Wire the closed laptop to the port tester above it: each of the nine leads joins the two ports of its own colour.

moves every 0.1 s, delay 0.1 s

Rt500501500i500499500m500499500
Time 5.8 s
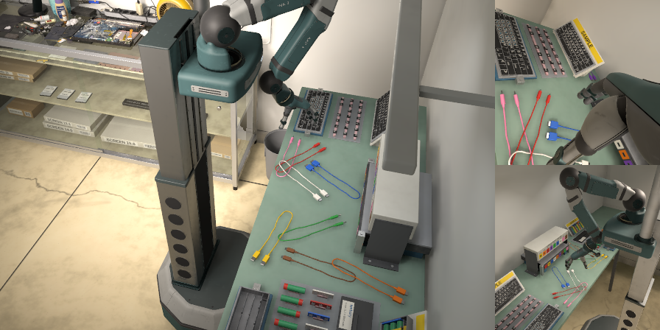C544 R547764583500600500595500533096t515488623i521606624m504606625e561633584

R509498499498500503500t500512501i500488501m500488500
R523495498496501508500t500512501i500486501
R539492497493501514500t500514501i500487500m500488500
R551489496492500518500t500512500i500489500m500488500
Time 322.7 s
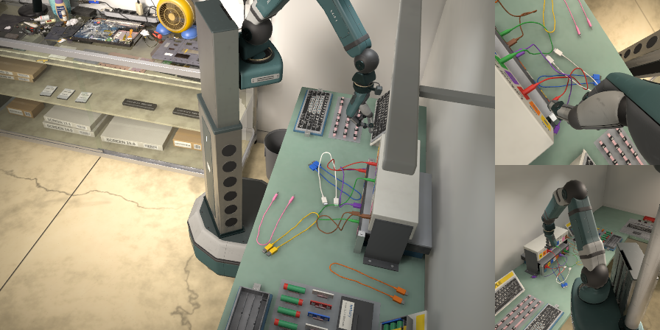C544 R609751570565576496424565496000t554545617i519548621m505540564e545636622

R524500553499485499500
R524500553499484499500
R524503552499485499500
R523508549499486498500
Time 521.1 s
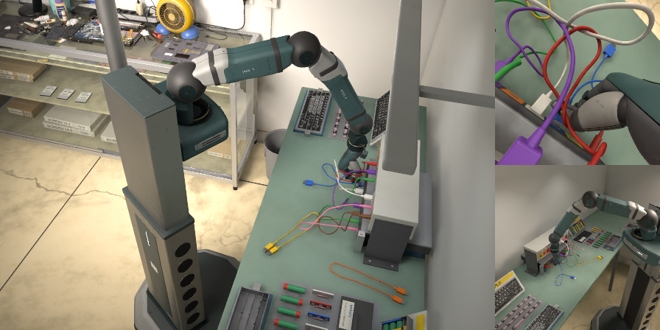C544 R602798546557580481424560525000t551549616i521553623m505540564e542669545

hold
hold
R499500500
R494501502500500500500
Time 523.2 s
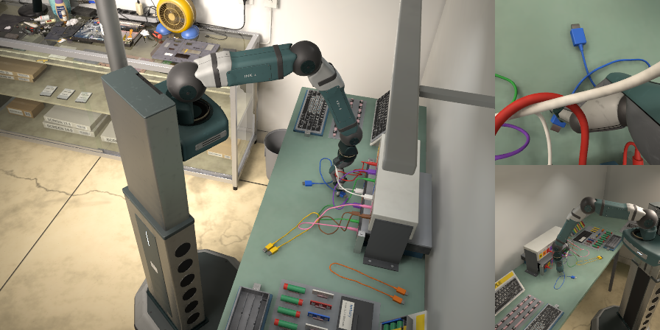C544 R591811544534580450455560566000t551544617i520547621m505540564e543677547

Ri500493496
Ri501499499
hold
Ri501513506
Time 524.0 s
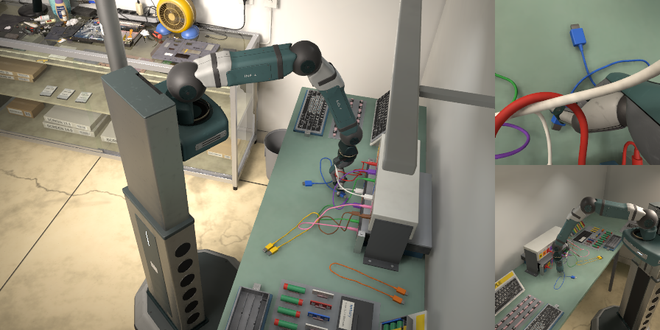C544 R591810544534580450455560566000t549546617i519556624m505540564e543676547

Rt499505497i502495499
Rt499504497i502487496
Rt500500499i500482492
Rt501499500i497482490
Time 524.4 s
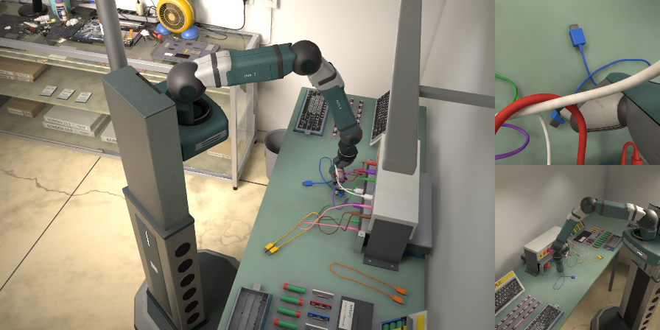C544 R591811544534580450455560566000t553549614i521549623m505540564e543677547

Rt502499502i498486491
Ri500498497
Rt501499502i502509505
Rt503500499i502512507
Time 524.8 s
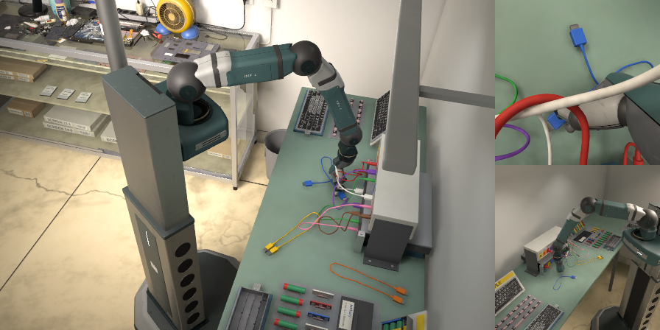C544 R591811544534580450455560566000t555547615i519535614m505540564e543677547

Ri501510506
Ri500507504
Ri500512505
Ri499516507
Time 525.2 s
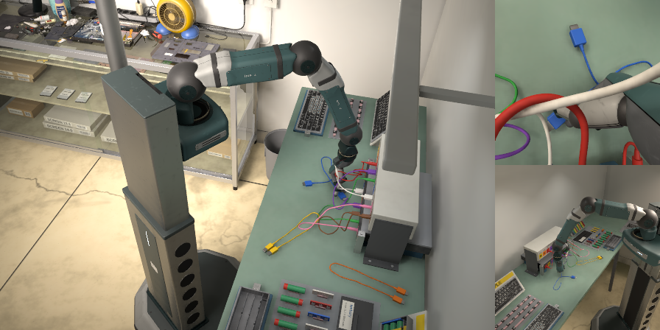C544 R591811544534580450455560566000t558548614i520543619m505540564e543676547

Ri500520508
R500501501i501522508
R500497503i502521507
R498493506500499501500i504520506
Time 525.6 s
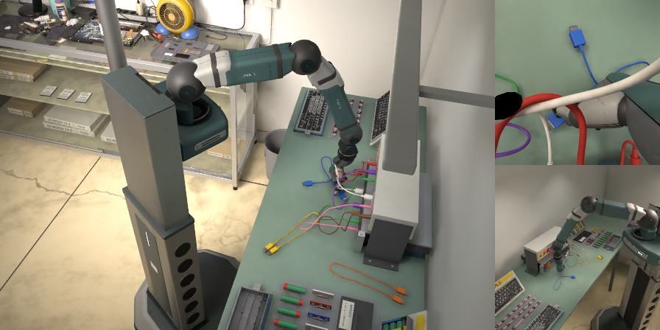C544 R591809545534580450455560566000t558548614i520548622m505540564e543675547

R496492508500498501500i505516504
R495493508500498500500i504507502
R497495505i498490497
Ri496485496
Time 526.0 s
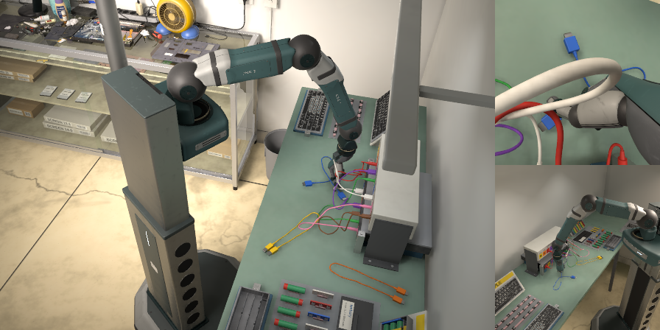C544 R589806548535580451453560565000t558548614i524560626m505540564e542672549

R500500500i497488496
hold
Ri499495497
hold
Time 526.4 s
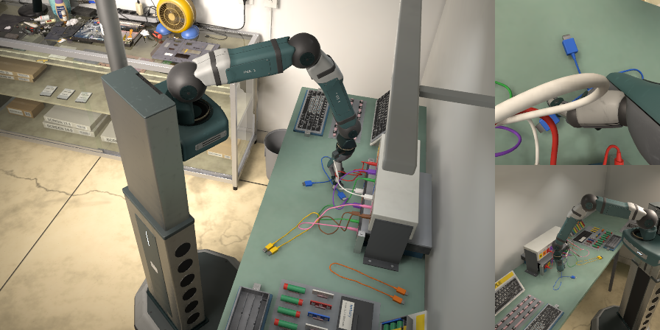C544 R589806548535580451453560565000t558547614i521548622m505540564e542672549

hold
hold
hold
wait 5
R507503492500512500500t500501500
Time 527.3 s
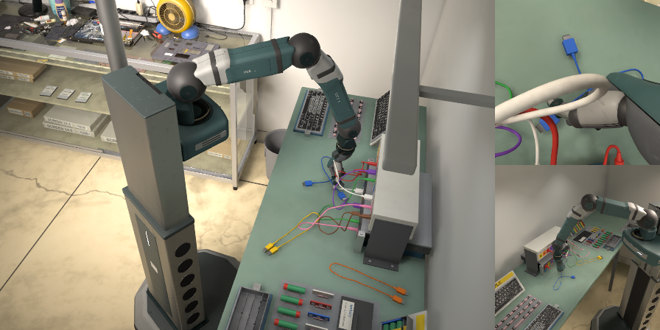C544 R589806548535580451453560565000t558547614i520545620m505540564e542672549

R514506485500522500500
R512510487500517500500
R505513494500508500500t500499500
R501512499t500499500
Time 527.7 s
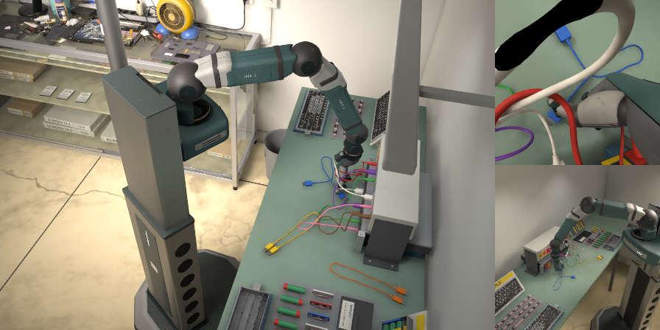C544 R593810543523580444469560574000t558548614i520545620m505540564e543678546

R500509500
hold
R500502500t500501500
hold
